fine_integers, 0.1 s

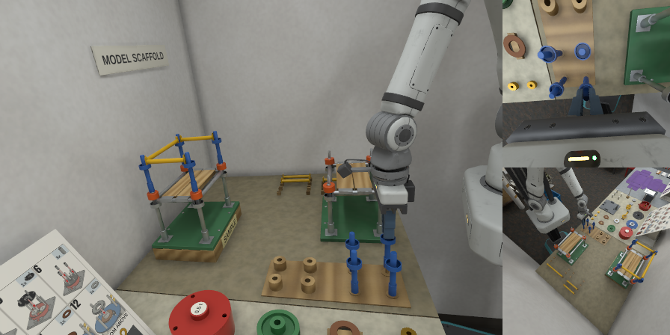R 325 253 920, 0 0 -100, 27 -96 0, 11. Base. Camera 262 864 1317, 50 -79 -35, -86 -49 -14
32538,25349,91960,31083,4336,14,1073,0,0,0

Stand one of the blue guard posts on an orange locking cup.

32986,24459,95641,31079,4327,17,39,-21,0,0
